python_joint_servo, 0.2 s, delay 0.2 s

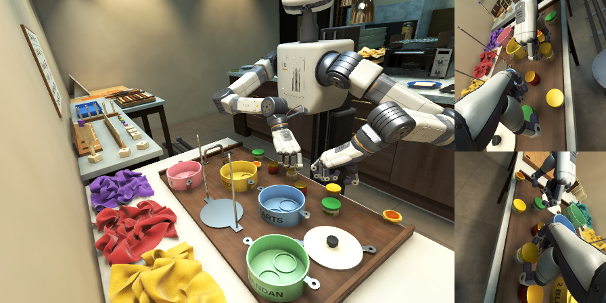R joints 69 -9 -89 96 54 -63 27, 325 267 51, 0 0 -100, 17 99 0, 24, tips 16 19 106, 16 74 108, 6 44 67, -10 41 60, -21 40 55. L joints -42 51 55 123 96 -85 -48, 303 435 79, 0 0 -100, -64 76 0, 32, tips 16 -14 108, 15 -79 109, 6 -43 74, -10 -40 66, -22 -39 59. Torso joints 636. Base. Camera 768 867 488, -31 -85 -43, -92 38 -10
right.servo_j([1.201, -0.159, -1.551, 1.679, 0.940, -1.101, 0.467])
right.gripper.move(0.024)
right.move_thumb(0.016, 0.019, 0.106)
right.move_index(0.016, 0.074, 0.108)
right.move_middle(0.006, 0.044, 0.067)
right.move_ring(-0.010, 0.041, 0.060)
right.move_little(-0.021, 0.040, 0.055)
left.servo_j([-0.729, 0.882, 0.957, 2.138, 1.675, -1.477, -0.834])
left.gripper.move(0.032)
left.move_thumb(0.016, -0.014, 0.108)
left.move_index(0.015, -0.079, 0.109)
left.move_middle(0.006, -0.043, 0.074)
left.move_ring(-0.010, -0.040, 0.066)
left.move_little(-0.022, -0.039, 0.059)
torso.move(0.636)
base.move(0.000, 0.000, 0.000)

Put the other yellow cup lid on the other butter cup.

right.servo_j([1.199, -0.159, -1.551, 1.678, 0.938, -1.098, 0.465])
right.gripper.move(0.021)
right.move_thumb(0.016, 0.021, 0.106)
right.move_index(0.017, 0.071, 0.107)
right.move_middle(0.006, 0.044, 0.068)
left.gripper.move(0.034)
left.move_thumb(0.016, -0.011, 0.112)
left.move_index(0.015, -0.083, 0.115)
